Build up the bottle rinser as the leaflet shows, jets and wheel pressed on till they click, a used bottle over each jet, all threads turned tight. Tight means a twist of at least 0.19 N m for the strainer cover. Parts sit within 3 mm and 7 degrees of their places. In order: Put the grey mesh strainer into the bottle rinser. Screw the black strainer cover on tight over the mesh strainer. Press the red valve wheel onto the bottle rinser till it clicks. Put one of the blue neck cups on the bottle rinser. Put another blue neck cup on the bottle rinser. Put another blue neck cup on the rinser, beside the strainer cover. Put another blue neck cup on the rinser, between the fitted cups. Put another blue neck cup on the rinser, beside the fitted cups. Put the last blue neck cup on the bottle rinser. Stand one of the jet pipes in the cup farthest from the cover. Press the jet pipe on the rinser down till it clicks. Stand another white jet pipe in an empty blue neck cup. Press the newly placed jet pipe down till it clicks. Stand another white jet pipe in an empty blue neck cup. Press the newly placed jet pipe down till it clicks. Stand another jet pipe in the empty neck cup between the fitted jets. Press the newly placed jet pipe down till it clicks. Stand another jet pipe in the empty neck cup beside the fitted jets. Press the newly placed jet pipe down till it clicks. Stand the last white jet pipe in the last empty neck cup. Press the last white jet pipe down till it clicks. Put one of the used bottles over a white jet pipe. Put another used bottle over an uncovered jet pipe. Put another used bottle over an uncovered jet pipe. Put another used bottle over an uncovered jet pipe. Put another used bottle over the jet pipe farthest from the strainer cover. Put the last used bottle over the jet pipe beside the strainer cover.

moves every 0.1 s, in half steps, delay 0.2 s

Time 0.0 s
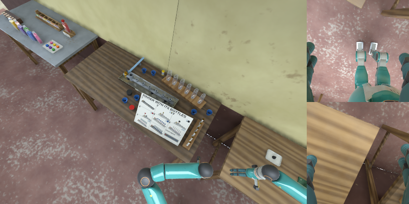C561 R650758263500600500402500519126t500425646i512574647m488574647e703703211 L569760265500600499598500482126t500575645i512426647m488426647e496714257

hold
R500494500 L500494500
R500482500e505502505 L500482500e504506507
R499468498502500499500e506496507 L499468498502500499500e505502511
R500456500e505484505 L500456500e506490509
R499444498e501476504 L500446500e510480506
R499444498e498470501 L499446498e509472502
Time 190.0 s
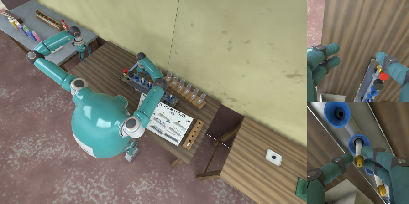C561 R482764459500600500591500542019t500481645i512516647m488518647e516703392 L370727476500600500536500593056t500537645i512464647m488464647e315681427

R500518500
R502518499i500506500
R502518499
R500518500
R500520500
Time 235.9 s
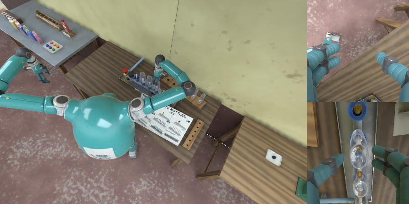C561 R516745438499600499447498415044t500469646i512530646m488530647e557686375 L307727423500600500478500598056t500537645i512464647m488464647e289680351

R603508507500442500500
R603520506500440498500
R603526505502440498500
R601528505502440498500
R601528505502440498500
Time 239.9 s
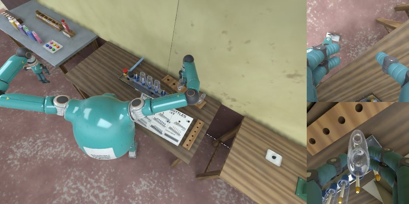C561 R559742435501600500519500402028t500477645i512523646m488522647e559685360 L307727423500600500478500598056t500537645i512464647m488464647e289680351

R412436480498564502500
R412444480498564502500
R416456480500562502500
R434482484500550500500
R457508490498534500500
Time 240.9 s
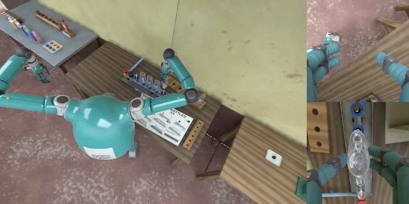C561 R528726427500600500443500418028t500477645i512523646m488522647e559683361 L307727423500600500478500598056t500537645i512464647m488464647e289680351

R508508499498498504500
R506512499
R502518498
R500524498
R500532500
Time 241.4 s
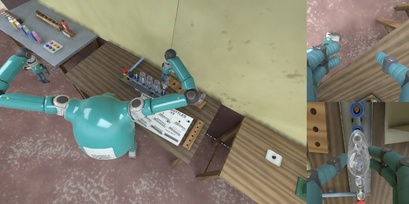C561 R529728427498600499444498417028t500477645i512523646m488522647e559684360 L307727423500600500478500598056t500537645i512464647m488464647e289680351

R500554500
R500574500
R500582500
R500580500
R500564500
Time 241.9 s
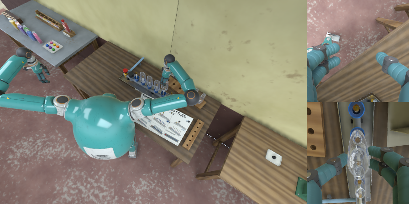C561 R529742427498600499444498417028t500477645i512523646m488522647e559685359 L307727423500600500478500598056t500537645i512464647m488464647e289680351

R500544500
R500522498
R500508498
hold
hold
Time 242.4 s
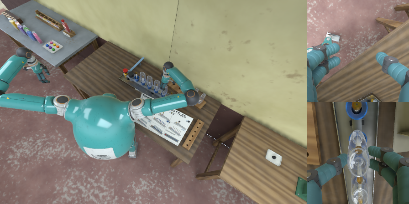C561 R529755427498600499444498417028t500477645i512523646m488522647e559686360 L307727423500600500478500598056t500537645i512464647m488464647e289680351

Rt500504499i500497499m500496499
Rt500499500i500499500m500499500
Rt500498500i500502500m500502500
Rt500498500i500503500m500503500
Rm500502500
hold
R500490500t500494500i500505500m500506500
R500470502
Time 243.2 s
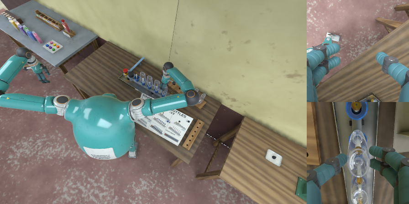C561 R529755427498600499444498417033t500475646i512525646m488524647e559686360 L307727423500600500478500598056t500537645i512464647m488464647e289680351

R504444502500498500500
R510420499500494500500i500502500
R534428495500482500500t500499500
R570460492500466500500
R597492487500454500500
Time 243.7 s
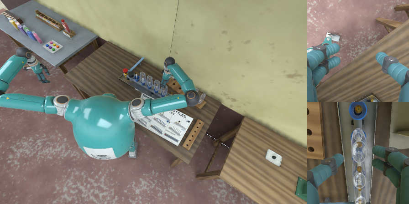C561 R532740427498600499449498414044t500469646i512530646m488530647e559684357 L307727423500600500478500598056t500537645i512464647m488464647e289680351

R607512484500448500500
R607520486502446500500
R607524486502448498500
R607524486502448498500
R605524486502446498500
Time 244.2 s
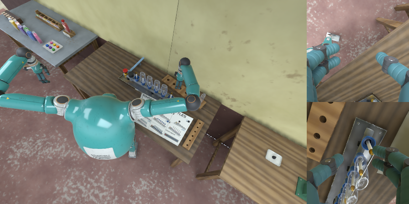C561 R560742423498600499492499400045t500469646i512530646m488530647e558682349 L307727423500600500478500598056t500537645i512464647m488464647e289680351

R605524484502446498500
R605524484500448498500
R605524486500448498500
R605524486502446498500
R603524486502448498500
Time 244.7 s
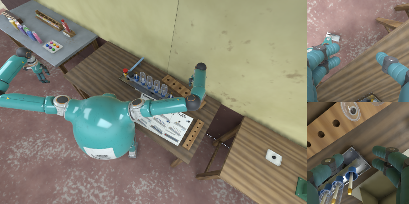C561 R588748419499600499539500408045t500469646i512530646m488530647e559684352 L307727423500600500478500598056t500537645i512464647m488464647e289680351

R599524487500450498500
R583528488500458498500
R556530493500470498500
R532524495500484498500
R512512499
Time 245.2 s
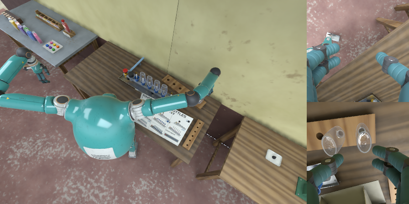C561 R611756416499600500572500430045t500469646i512530646m488530647e561690362 L307727423500600500478500598056t500537645i512464647m488464647e289680351

R502502500500498498500
hold
hold
R500500500
R500502500
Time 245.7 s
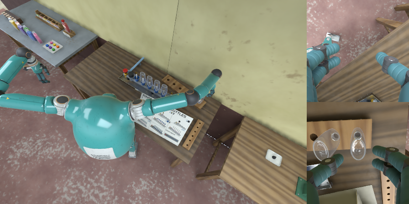C561 R612757416500600500574500433045t500469646i512530646m488530647e561691363 L307727423500600500478500598056t500537645i512464647m488464647e289680351

R500516500502502500500
R498532498
R498542498500502500500
R500546500500502500500t500504500i500496500m500495500
R500544500t500505500i500495500m500494500
R500536500t500505500
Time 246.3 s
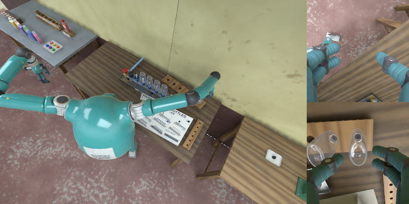C561 R612766416500600500573500431044t500469646i512530646m488530647e561693363 L307727423500600500478500598056t500537645i512464647m488464647e289680351

R498522500t500505500i500495500m500494500
Rt500505500i500495500m500494500
Rt500505500m500494500
Rt500500499i500495500m500499499
Rt500503499i500499500m500497499
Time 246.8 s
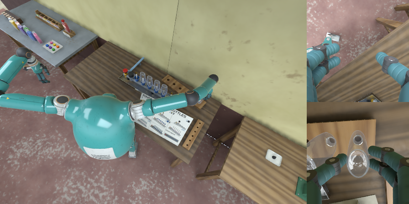C561 R612771416500600500573500431030t500476646i512523647m488522647e561694364 L307727423500600500478500598056t500537645i512464647m488464647e289680351

Rt500506498i500497499m500495498
R500496500t500510497i500496498m500493498
R500480500t500508498m500494498
R496460496500504500500t500507498
R478442484500516500500i500496499
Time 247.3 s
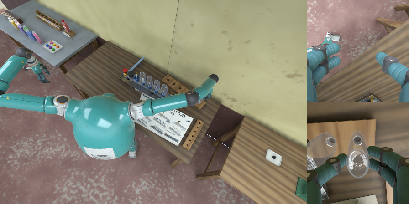C561 R612769416500600500573500431028t500477645i512522646m488522647e561693364 L307727423500600500478500598056t500537645i512464647m488464647e289680351

R457432472500530500500
R435434466500542500500
R421442467500550502500
R412446478500554502500t500508498i500495499m500493498
R407446489500554502500m500492498
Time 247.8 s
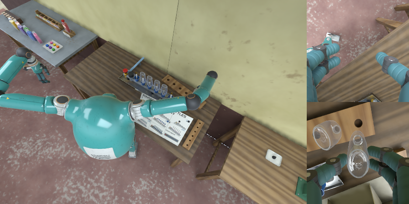C561 R599753409501600500550500413028t500477645i512522646m488522647e558682348 L307727423500600500478500598056t500537645i512464647m488464647e289680351

R406446501500554502500t500509498i500494499e484478459
R407446511500556502500e489488473
R408446521500556502500
R408446525500554502500i500494498
R410446526500554502500
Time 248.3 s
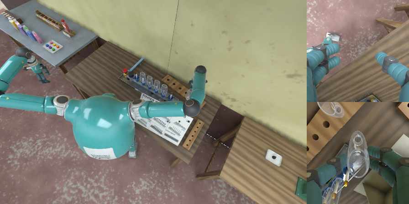C561 R574738410501600500502500400028t500477646i512522646m488522647e554675338 L307727423500600500478500598056t500537645i512464647m488464647e289680351

R410448526500554502500
R410454522500554504500
R413462518500552504500
R433486512500542502500
R452508506500528502500
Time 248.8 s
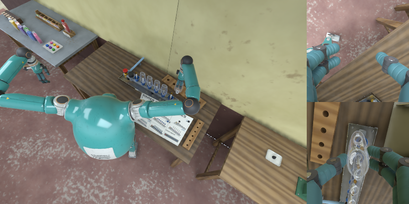C561 R550725415500600500454501411028t500477646i512522646m488522647e554674341 L307727423500600500478500598056t500537645i512464647m488464647e289680351

R476510502500514502500t500507498i500496499m500493499
R494504501500506500500t500506498m500494499
hold
Ri500496499
R500500500500498502500
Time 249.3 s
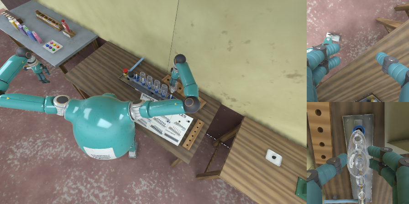C561 R544726416501600500443501418028t500477646i512522646m488522647e554674342 L307727423500600500478500598056t500537645i512464647m488464647e289680351

R502502498
R504506498498496504500
R504512498
R502518500
R500526500
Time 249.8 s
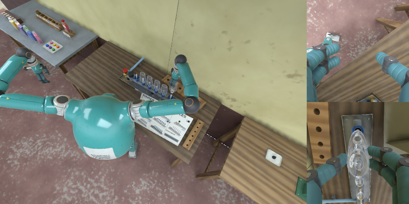C561 R544728416498600500444499417028t500477646i512522646m488522647e554674342 L307727423500600500478500598056t500537645i512464647m488464647e289680351

R500534500
R500554498e502506500
R500574498
R498582500
R500580500
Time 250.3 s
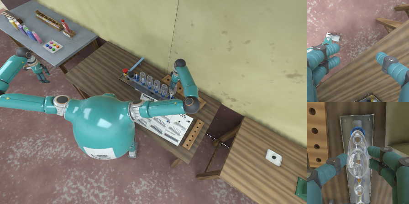C561 R544740416498600499445498417028t500477646i512522646m488522647e554675342 L307727423500600500478500598056t500537645i512464647m488464647e289680351

R500564500t500508498i500495499m500493498
R500544498
R498522500t500509497i500494498m500492497
R500508500
hold
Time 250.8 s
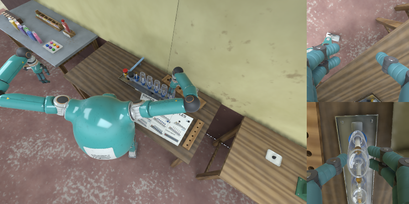C561 R544755416498600500444498417028t500477646i512522646m488522647e555676345 L307727423500600500478500598056t500537645i512464647m488464647e289680351

Rm500492498
Rt500506498i500496499m500494499
Rt500502500i500499500m500498500
Rt500499500i500501500m500501500
Rt500498500i500502500m500502500
Rt500498500i500502500
hold
R500498500t500497500i500503500m500503500
R500482500t500494500i500506500m500507500
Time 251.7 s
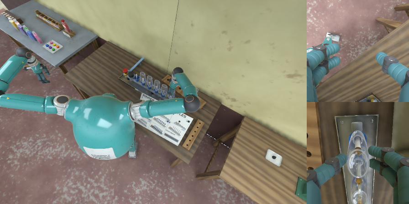C561 R544755416498600500444499417033t500474646i512524646m488524647e555676345 L307727423500600500478500598056t500537645i512464647m488464647e289680351

R500462500
R506440501500496500500i500504500
R518428504500488500500
R549444511500464500500
R578476519500440500500
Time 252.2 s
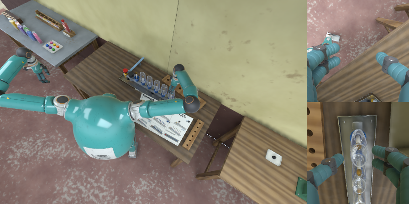C561 R546743416498600500448499415045t500469646i512530646m488531647e554675343 L307727423500600500478500598056t500537645i512464647m488464647e289680351

R593508524502430500500
R597526523502428498500
R594534521502428498500
R592536520500428498500
R592536520502428498500
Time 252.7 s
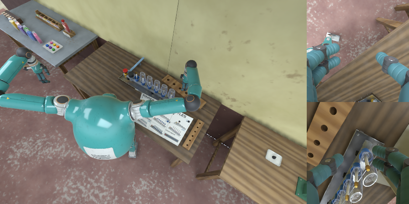C561 R569744422498600500506500400045t500468646i512530646m488531647e557679349 L307727423500600500478500598056t500537645i512464647m488464647e289680351

R592538522502430498500
R588538520502432496500
R580536519500438496500
R562530514500452498500
R539526508500468498500
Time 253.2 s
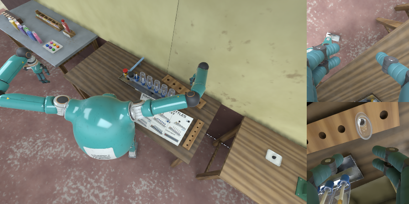C561 R593754427499600500563500422045t500468646i512530646m488531647e560689361 L307727423500600500478500598056t500537645i512464647m488464647e289680351

R518514504502484498500
R506504501
R500500500500498500500
hold
hold
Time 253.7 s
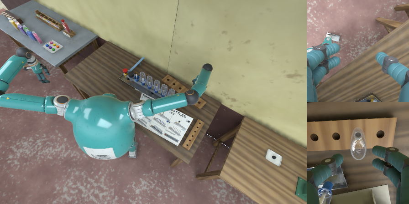C561 R599757428500600500574500433045t500468646i512530646m488531647e561692365 L307727423500600500478500598056t500537645i512464647m488464647e289680351

R500514500500502500500
R500530500500504498500
R498544500
R500546500t500505500i500496500m500495499
R500544500i500495500m500494499
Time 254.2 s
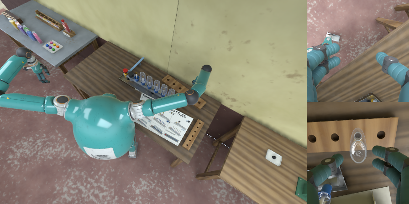C561 R598763429500600500573500432045t500468646i512530646m488531647e561694365 L307727423500600500478500598056t500537645i512464647m488464647e289680351

R500536500t500505500
R500520500t500505500i500495500m500495500
R500506500t500505500i500495500m500496500
Rt500505500i500495500m500496500
Rt500501500i500495500m500499500
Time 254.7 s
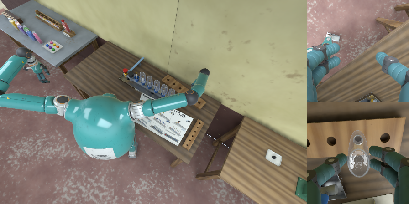C561 R598770429500600500573500432031t500476646i512524647m488524646e561696366 L307727423500600500478500598056t500537645i512464647m488464647e289680351

Rt500503499i500498500m500498500
Rt500507498i500496499m500496499
R500498500t500510496i500495498m500494498
R500480500i500494498m500494498
R494460503502502500500t500510497i500493498m500493498
R471448511502510500500t500509498
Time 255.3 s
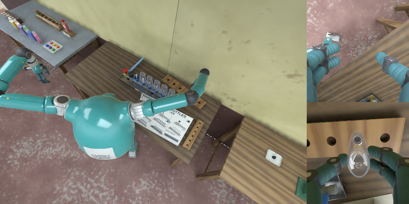C561 R598769429500600500573500432028t500478645i512522647m488523646e561695366 L307727423500600500478500598056t500537645i512464647m488464647e289680351

R444446523500516500500
R423452533500524500500
R412464542500528502500
R408470549500528502500
R408470553500530502500e497504530
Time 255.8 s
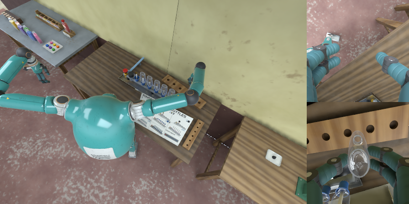C561 R583756435501600501560500420028t500478646i512522647m488523646e560691364 L307727423500600500478500598056t500537645i512464647m488464647e289680351

R411470554500530500500e494504541
R413468556500530500500
R411474556498530502500
R413466558500530502500
R413470556500530500500
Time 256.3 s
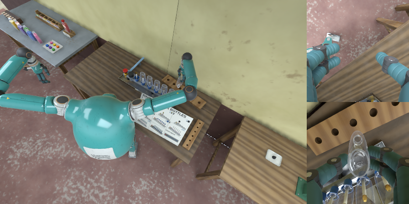C561 R559748450500600500537500407028t500478646i512522647m488523646e559693375 L307727423500600500478500598056t500537645i512464647m488464647e289680351

R413470556500530500500
R411470554500528502500
R412470552500528500500
R410470551500530500500
R406470547502530500500
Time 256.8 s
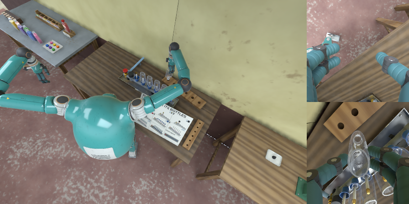C561 R536740464500600500511500401028t500478646i512522647m488523646e552696393 L307727423500600500478500598056t500537645i512464647m488464647e289680351

R405470541502530500500
R403470535500530500500
R400470529500530502500e449484553
R400470521500530502500e450478545
R399468511500528500500e451468535
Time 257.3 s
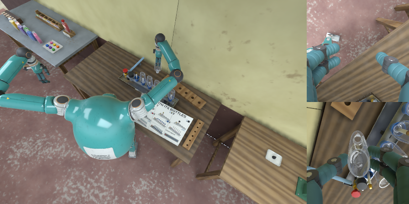C561 R510732475500600500483500401028t500478646i512522647m488523646e539694409 L307727423500600500478500598056t500537645i512464647m488464647e289680351

R398472503500530500500e451470535
R397468495502530502500e452466529
R398474487500530502500e454464522
R402480479500528500500
R409498474500526500500
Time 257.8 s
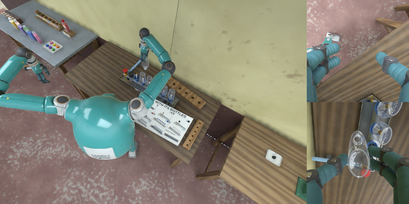C561 R482723475500600501457500410028t500478646i512522647m488523646e526685418 L307727423500600500478500598056t500537645i512464647m488464647e289680351

R432512478500520502500
R459522486500514502500
R481518492
hold
hold
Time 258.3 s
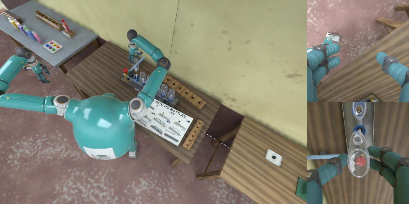C561 R467726470500600500443500418028t500478646i512522647m488523646e521685421 L307727423500600500478500598056t500537645i512464647m488464647e289680351

hold
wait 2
R504504500496502500500
R508508497494502501500
R506512497
R502516500i500492497
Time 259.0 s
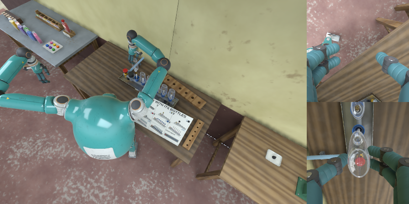C561 R467727470500600499443499418028t500478646i512522647m488523646e521685421 L307727423500600500478500598056t500537645i512464647m488464647e289680351

R500524500
R500534500
R500554500
R500574500
R500584498
